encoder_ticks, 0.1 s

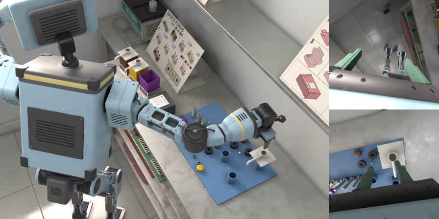R joints 120 115 -86 63 -95 88 -5, 128 -849 194, 9 -11 -99, -74 -68 1, 54. L joints 137 52 -68 118 122 -116 76, 358 244 407, 0 0 -100, 0 -100 0, 110. Torso joints 412. Base. Camera -948 -633 1578, 64 14 -76, 22 -97 1
3416,3359,1072,2768,966,3052,1992,54,3605,2643,1279,3392,3440,727,2915,110,412,0,0,2048

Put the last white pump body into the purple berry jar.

3421,3335,1032,2680,980,3010,1944,54,3603,2644,1279,3392,3440,727,2914,110,413,0,0,2048
